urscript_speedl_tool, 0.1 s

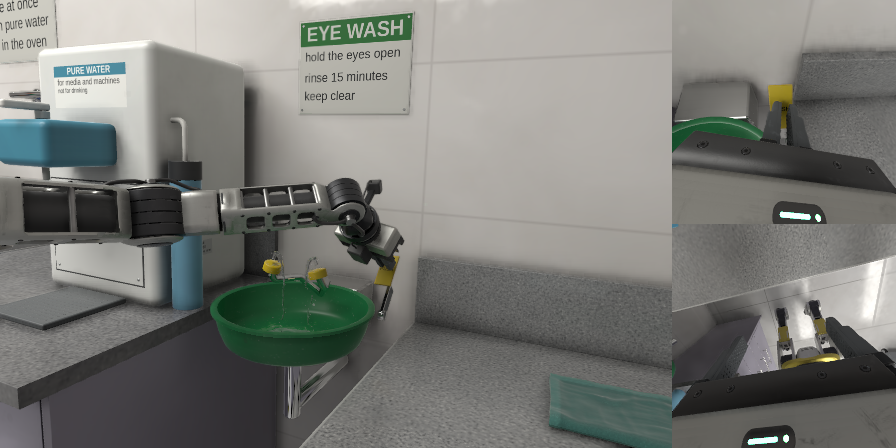R -245 73 156, 0 100 0, -43 0 -90, 110. L 103 213 896, 41 62 67, 78 14 -61, 9. Camera 1227, 0 16 99, 100 -3 0

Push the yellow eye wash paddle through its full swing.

speedl(in_tool([0.000, 0.000, 0.000, 0.00, 0.00, 0.00]), a=5) # right
rq_move(0) # right
speedl(in_tool([0.011, 0.026, -0.211, 0.03, 0.00, 0.03]), a=5) # left
rq_move(141) # left
